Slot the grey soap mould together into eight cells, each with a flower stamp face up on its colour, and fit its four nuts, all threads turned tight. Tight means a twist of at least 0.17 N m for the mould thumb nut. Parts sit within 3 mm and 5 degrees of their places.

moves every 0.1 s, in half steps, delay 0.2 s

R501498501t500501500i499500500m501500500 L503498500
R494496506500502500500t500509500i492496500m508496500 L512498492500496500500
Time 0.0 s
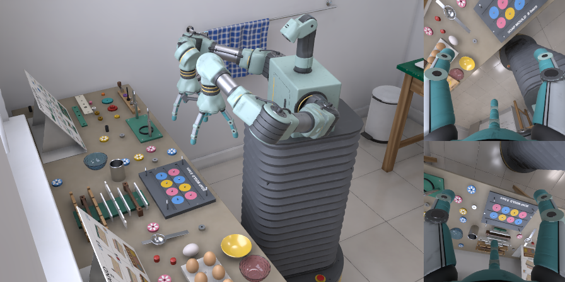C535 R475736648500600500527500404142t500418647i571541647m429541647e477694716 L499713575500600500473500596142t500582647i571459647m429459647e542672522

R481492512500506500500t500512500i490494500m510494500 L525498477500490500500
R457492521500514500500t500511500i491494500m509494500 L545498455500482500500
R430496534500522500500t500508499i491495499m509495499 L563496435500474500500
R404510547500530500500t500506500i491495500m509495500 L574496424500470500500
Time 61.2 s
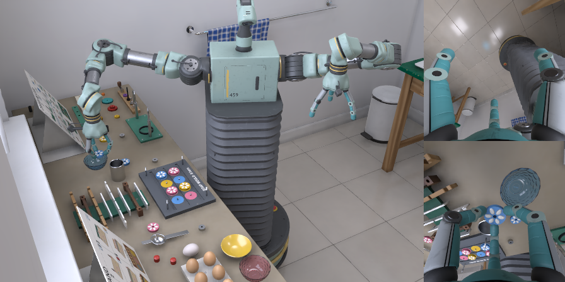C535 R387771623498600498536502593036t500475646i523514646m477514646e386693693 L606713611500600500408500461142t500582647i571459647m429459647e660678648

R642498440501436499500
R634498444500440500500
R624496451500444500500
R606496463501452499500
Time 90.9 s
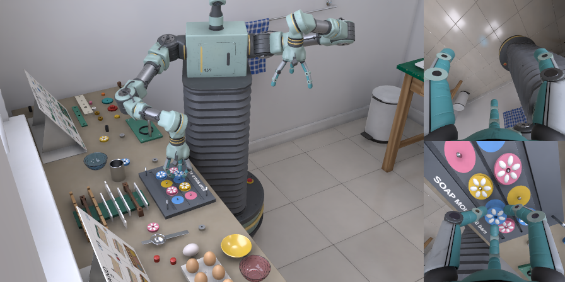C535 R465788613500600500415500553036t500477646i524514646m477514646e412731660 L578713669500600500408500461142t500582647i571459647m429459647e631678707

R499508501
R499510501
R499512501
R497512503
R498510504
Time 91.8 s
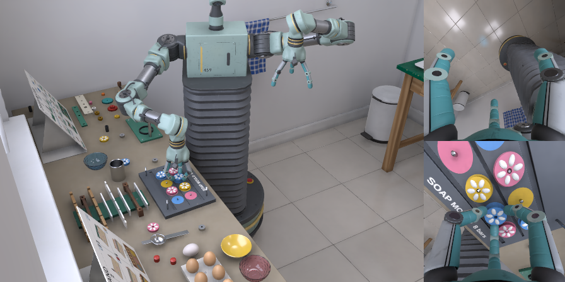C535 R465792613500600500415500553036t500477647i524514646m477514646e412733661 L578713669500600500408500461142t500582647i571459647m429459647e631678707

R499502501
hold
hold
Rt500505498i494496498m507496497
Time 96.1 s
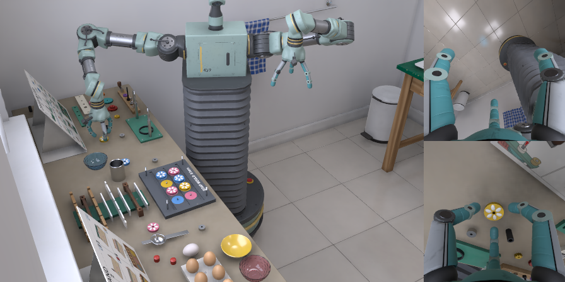C535 R371793690500600500452500588058t500463647i532518646m468518647e356698749 L577712669500600500408500461142t500582647i571459647m429459647e631678707

R501498501
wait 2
R503510503501502501500t500506500i496498500m504498500
R504522504
R504526504i496498500m504498500
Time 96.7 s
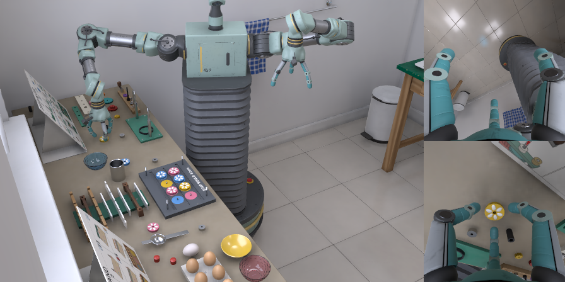C535 R371793690500600500452500588058t500463647i532518646m468518647e356698749 L577712669500600500408500461142t500582647i571459647m429459647e631678707

R501518504500500500500t500506500i496498500m504498500
R500508503t500505500i496498500m504498500
Rt500506500i496498500m504498500
Rt500506500i496498500m504498500
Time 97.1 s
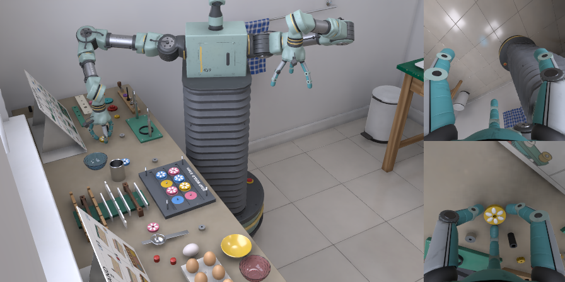C535 R372797690500600500453500588045t500471647i527516646m473516647e356699747 L577713669500600500408500461142t500582647i571459647m429459647e631678707

Rt500506500i496498500m504498500
Rt500501500i501500500m501499500
Rt500504498i496497498m504497498
Rt500507497i492495497m508495497
Rt500510496i488493495m511493495
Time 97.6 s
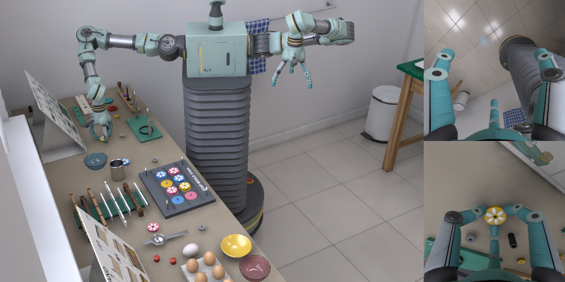C535 R372797690500600500453500588039t500475647i525515647m476514647e356699747 L577713669500600500408500461142t500582647i571459647m429459647e631678707

hold
hold
R501496501
R501490501
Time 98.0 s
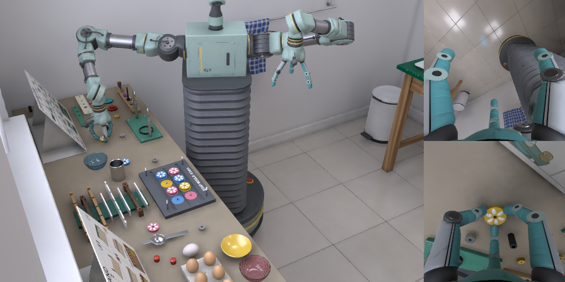C535 R372798690500600500453500588036t500476646i523514646m477514646e356699747 L577713669500600500408500461142t500582647i571459647m429459647e631678707

R501468501
R506446497499498499500
R517422483499496499500
R536414468500494500500
R560420441500490500500
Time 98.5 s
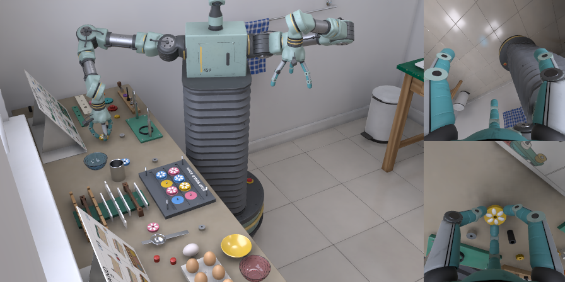C535 R372793690500600500453500588036t500476646i523514646m477514646e356698748 L577712669500600500408500461142t500582647i571459647m429459647e631678707

R581438420500486500500
R599460401500482500500
R608478392500480500500
R612490388500478500500e524602348
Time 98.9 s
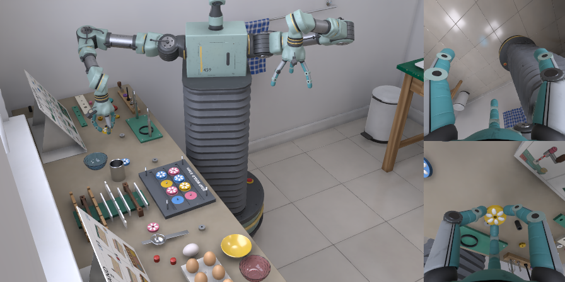C535 R381780681500600500448500585036t500476646i523514646m477514646e356700744 L577712670500600500408500461142t500582647i571459647m429459647e631678707

R612496388500480500500e541592343
R612496388500480500500
R615498388500480500500
R615496388500478500500
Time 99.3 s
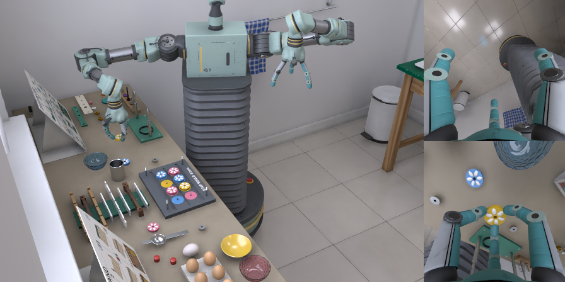C535 R400777661500600500437500578036t500476646i523514646m477514646e359717719 L577712669500600500408500461142t500582647i571459647m429459647e631678707

R615496388499478501500
R612496388499480501500
R612498388497480500500
R610498390499480499500
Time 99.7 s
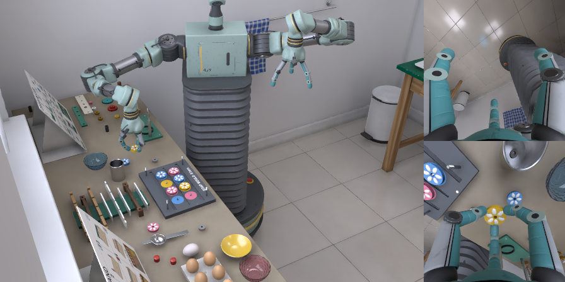C535 R420777641500600501428500569036t500476646i523514646m477514646e372725692 L577713669500600500408500461142t500582647i571459647m429459647e631678707

R608498392499480499500
R597506402497482500500
R583516416497484500500
R560536441499488501500
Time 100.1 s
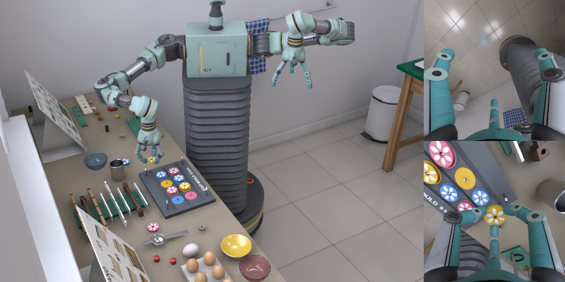C535 R440778620500600501420500560036t500476646i523514646m477514646e392726671 L578713669500600500408500461142t500582647i571459647m429459647e631678707

R539548463
R517550483
R504540496499498499500
R499522501
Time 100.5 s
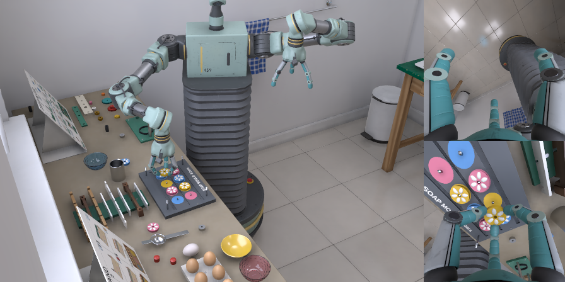C535 R452783607499600501415499553036t500476646i523514646m477514646e407727662 L578713669500600500408500461142t500582647i571459647m429459647e631678707

hold
hold
hold
hold
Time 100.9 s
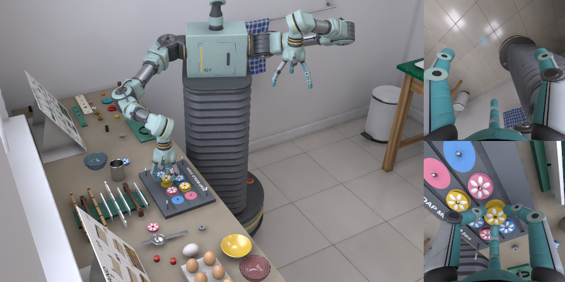C535 R453789607500600500415500552036t500476646i523514646m477514646e409730662 L578713669500600500408500461142t500582647i571459647m429459647e631678707

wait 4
R497496503
hold
hold
R499498501
hold
hold
hold
R499500501
R499504501
R499508501
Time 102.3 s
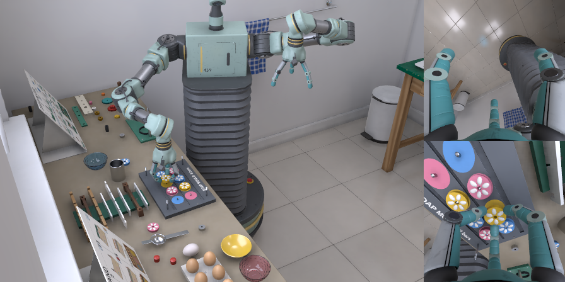C535 R453789607500600500415500552036t500476646i523514646m477514646e409730662 L578713669500600500408500461142t500582647i571459647m429459647e631678707

R500510503
R500510503
R500510503
R499510501
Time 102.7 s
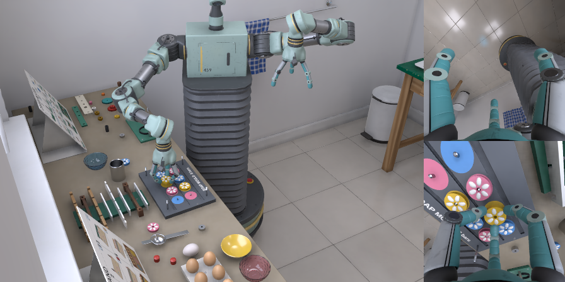C535 R453790607500600500415500552036t500476646i523514646m477514646e409731662 L578713669500600500408500461142t500582647i571459647m429459647e631678707

R499510501
R499508501
R499506501
R499504501
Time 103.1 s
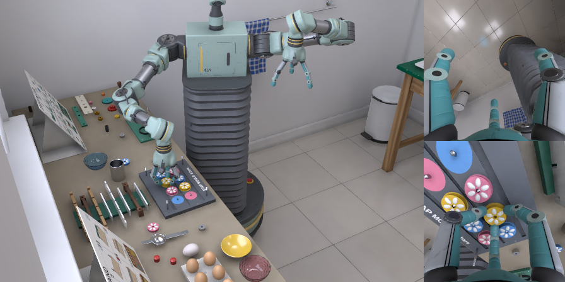C535 R453792607500600500415500552036t500476646i523514646m477514646e409732662 L578713669500600500408500461142t500582647i571459647m429459647e631678707

hold
hold
Rt500508497i490495496m509495496
R499496501t500503499i496498499m504498499
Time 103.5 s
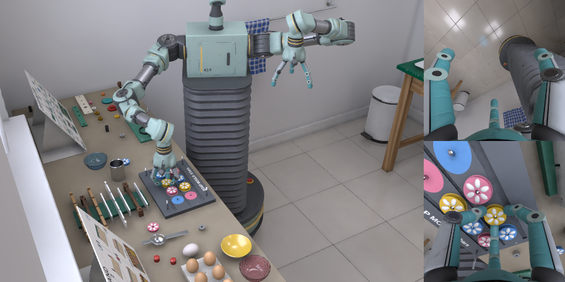C535 R453794606500600500415500552036t500476646i523514646m477514646e409733662 L578713669500600500408500461142t500582647i571459647m429459647e631678707

Rt500499500i501500500m499500500
R498490504t500498500i502501500m499501500
R498474504t500497500i503501500m498501500e503496497
R497454508t500496500i503502500m497502500
R497440525500496500500t500490500i508504500m492504500
R490440551500494500500t500491500i506503500m494503500
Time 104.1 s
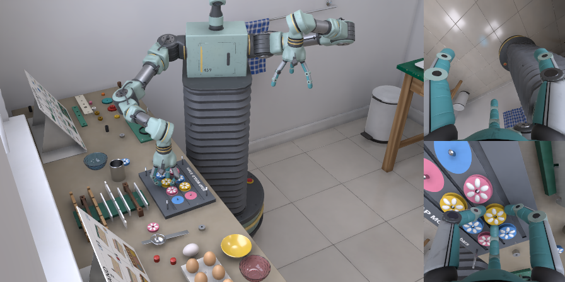C535 R453792607500600500415500552040t500474647i525515646m475515646e409732662 L578713669500600500408500461142t500582647i571459647m429459647e631678707

R478454584500490500500t500493500
R462468611500486500500
R443484626500480500500
R425492627501478499500
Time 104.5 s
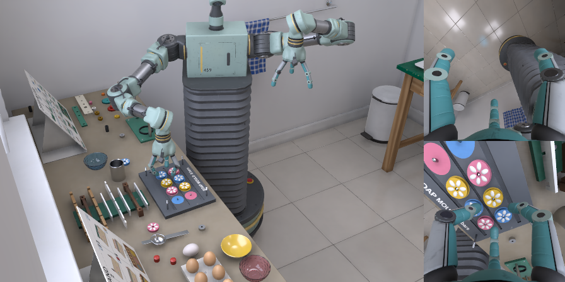C535 R451783614500600500413500550056t500464647i531518646m469518646e402728665 L578713669500600500408500461142t500582647i571459647m429459647e631678707

R402498615501478499500
R386500597503478500500
R369500572501478501500e408484607
R363504550501478501500
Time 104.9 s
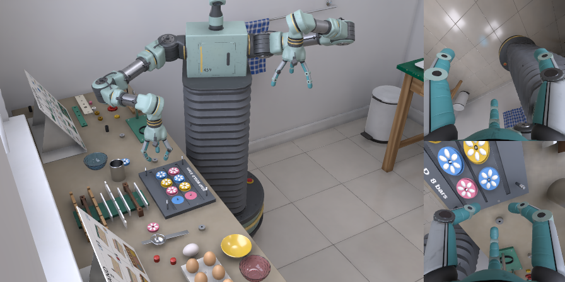C535 R439781635500600499408500538057t500463647i532518646m468518646e384727679 L578713670500600500408500461142t500582647i571459647m429459647e631678707

R368514529500480500500
R384526514501484499500
R414542505500490500500
R445550500500494500500
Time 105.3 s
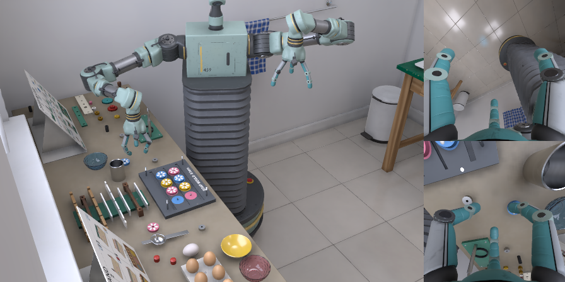C535 R416782646500600500403500526057t500463647i532518646m468518646e368723698 L577712669500600500408500461142t500582647i571459647m429459647e631678707

R472548499
R489536500
R499520501
hold
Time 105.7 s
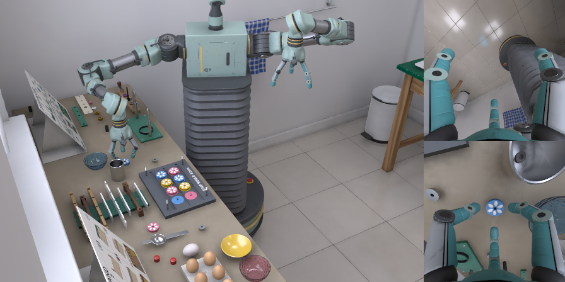C535 R403790646500600500402500520057t500463647i532518646m468518646e365724705 L577713669500600500408500461142t500582647i571459647m429459647e631678707

hold
hold
hold
hold
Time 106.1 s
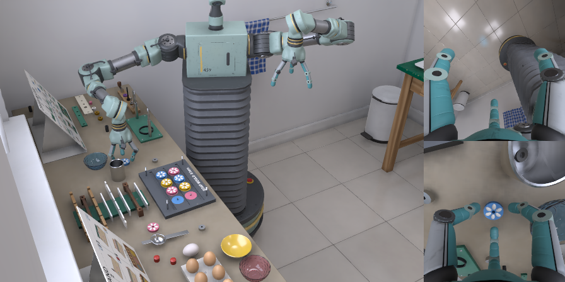C535 R403793646500600500402500521057t500463647i532518646m468518646e365725705 L577713669500600500408500461142t500582647i571459647m429459647e631678707

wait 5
R503510503t500505500i496498500m504498500
R506520503501498501500
R504526504t500505500m504498500
R503518503t500505500i496498500m504498500
Rt500505500i496498500m504498500
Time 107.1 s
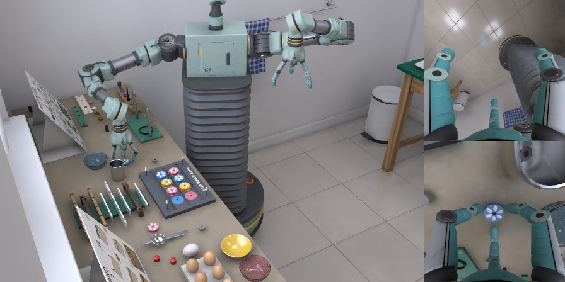C535 R404796646500600500402500520050t500467647i529517646m471517646e365726705 L577712669500600500408500461142t500582647i571459647m429459647e631678707

Rt500505500m504498500
Rt500505500i497498500m504498500
Rt500505500i497498500m504498500
Rt500503500i496498500m501499500
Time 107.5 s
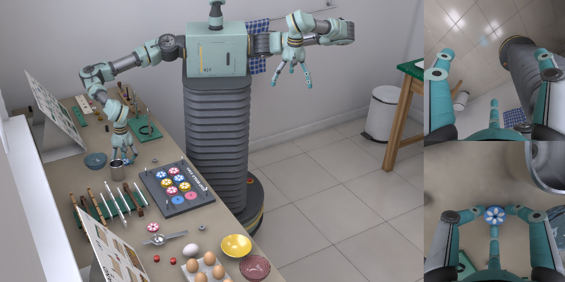C535 R404798646500600500402500520041t500473647i525515646m475514646e366727704 L577713669500600500408500461142t500582647i571459647m429459647e631678707

Rt500503499i497498499m503498499
Rt500506497i493496497m508495497
Rt500509496i490493495m512493495
hold
hold
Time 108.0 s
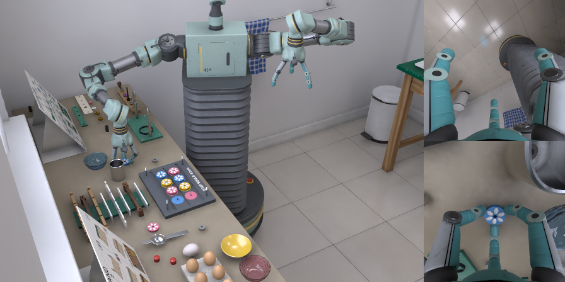C535 R404798646500600500402500520038t500475647i524514646m476514647e366727704 L577713669500600500408500461142t500582647i571459647m429459647e631678707

R501494501i491494496
R501490501
R500472500499502499500
R500452500
R504422499499500499500
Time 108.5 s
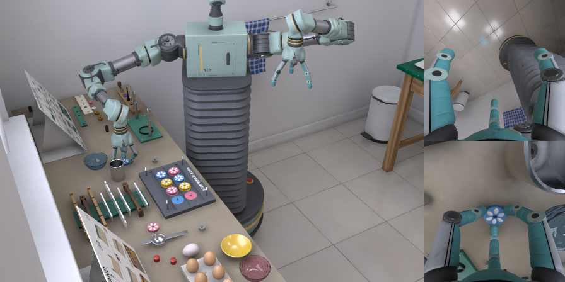C535 R404797646500600500402500520036t500475646i523514646m477513646e366727704 L577713669500600500408500461142t500582647i571459647m429459647e631678707

R511402495500498500500
R522394485500496500500
R532402475500494500500
R542428469500492500500
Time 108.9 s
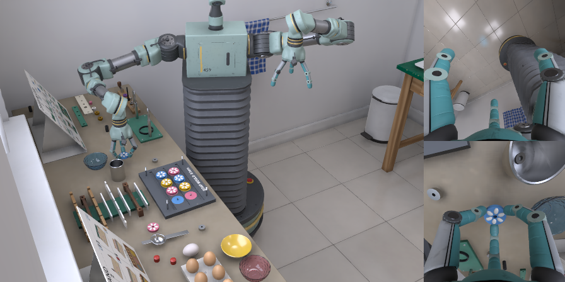C535 R404786646500600500402500520036t500475646i523514646m477513646e365722704 L577712669500600500408500461142t500582647i571459647m429459647e631678707

R543454464501492501500
R538478470501494501500
R527490480500496500500
R516496491
